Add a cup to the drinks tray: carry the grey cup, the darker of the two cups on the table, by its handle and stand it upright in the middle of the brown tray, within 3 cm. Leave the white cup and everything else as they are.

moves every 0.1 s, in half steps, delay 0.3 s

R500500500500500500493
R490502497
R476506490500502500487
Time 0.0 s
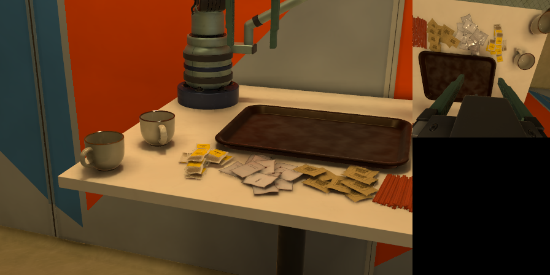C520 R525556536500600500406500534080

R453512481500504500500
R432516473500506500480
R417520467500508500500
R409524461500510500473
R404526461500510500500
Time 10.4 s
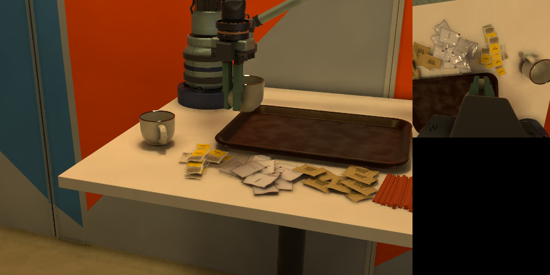C520 R518588528500600500415500552009

R599512534
R595526532
R583548529
R565568523
R539572512
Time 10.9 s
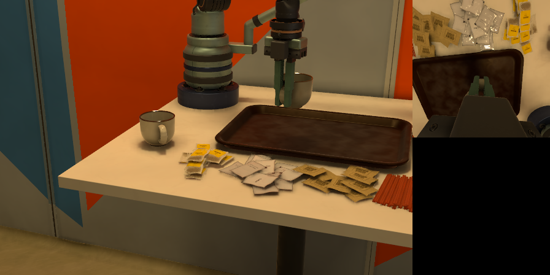C520 R545590538500600500415500552009

R519564504
R507546500
R501530498
R500514500
R500504500
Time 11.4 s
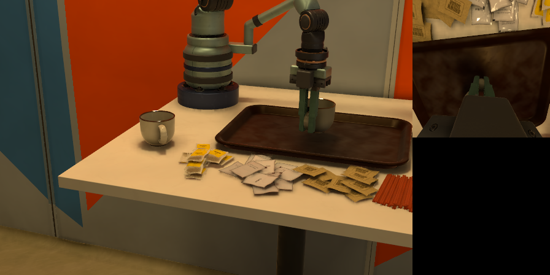C520 R557607543500600501415499552009

hold
hold
R500500500498500499527
R500498500498500499540
R500482500500500500540
R500462500500500500540
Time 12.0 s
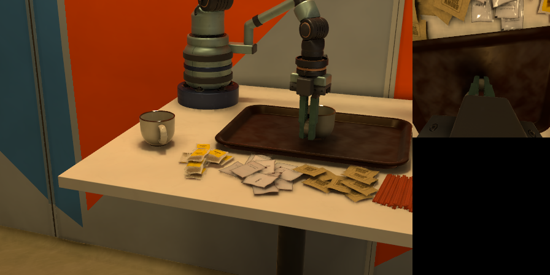C520 R557610543500600500415500552009

R500438500500500500525
R500416500500500500531
R497408501
R497410501
R500430500
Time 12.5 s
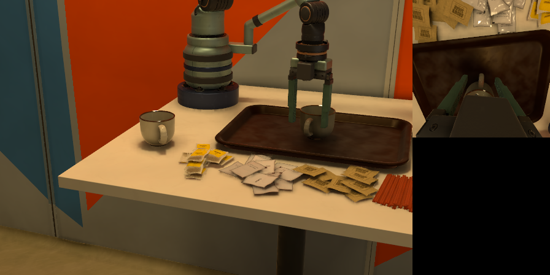C520 R557599543500600499415501552078

R500452500
R500476500
hold
hold
hold
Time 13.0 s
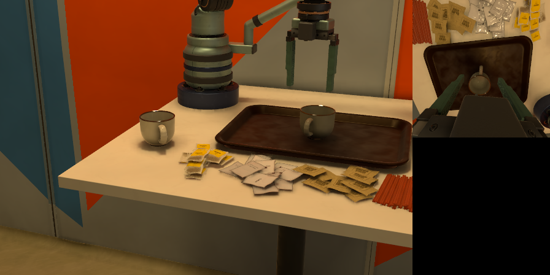C520 R557580543500600499415501552080

hold
hold
hold
hold
hold
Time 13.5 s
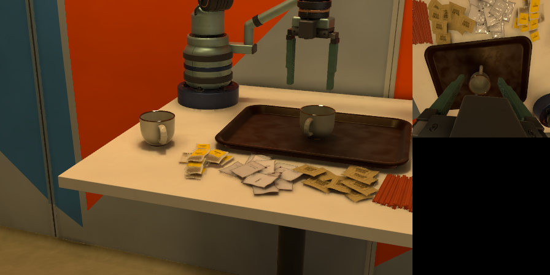C520 R557580543500600500415500552080

hold
hold
hold
hold
hold
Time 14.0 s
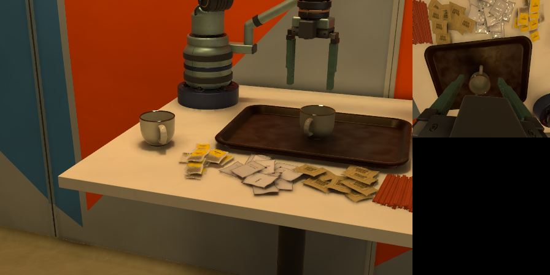C520 R557580543500600500415500552080

done
